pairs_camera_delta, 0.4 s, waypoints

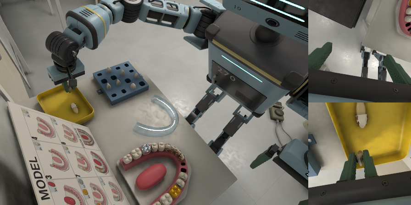R -333 -59 734, -27 53 80, -73 43 -53, 16. L 288 188 431, -12 60 79, -67 -63 38, 110. Base. Camera 644, 12 -60 -79

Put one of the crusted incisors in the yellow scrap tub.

R: position x=-1 y=+8 z=+11 rotation rx=+0.1 ry=-0.5 rz=-0.1 grip=-16 | L: position x=+0 y=+0 z=+0 | base forward=+0 left=+0 turn_left=+0.0
